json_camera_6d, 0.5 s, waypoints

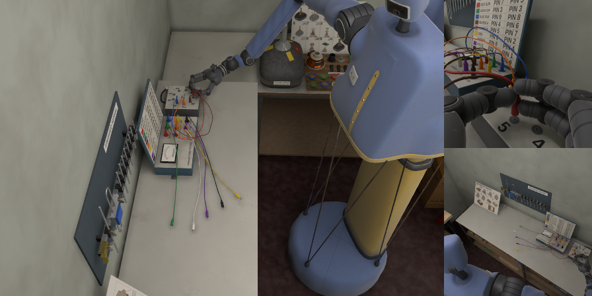R -148 -290 2310, -75 58 -32, -65 -61 45, 0, tips 0 -13 160, 15 4 158, -15 11 160. Base. Camera 2503, -2 -64 -77
{"arm": {"position": [-0.148, -0.290, 2.310], "rotation": [-0.067, -0.547, -0.834, -0.654, -0.607, 0.451], "gripper": 0.000, "thumb": [0.000, -0.013, 0.160], "index": [0.015, 0.004, 0.158], "middle": [-0.015, 0.011, 0.160]}, "base": [0.000, 0.000, 0.000]}

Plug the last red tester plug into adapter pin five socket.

{"arm": {"position": [-0.150, -0.282, 2.319], "rotation": [-0.068, -0.547, -0.834, -0.654, -0.607, 0.451], "gripper": 0.000, "thumb": [0.000, 0.003, 0.149], "index": [0.015, -0.003, 0.154], "middle": [-0.015, -0.004, 0.152]}, "base": [0.000, 0.000, 0.000]}
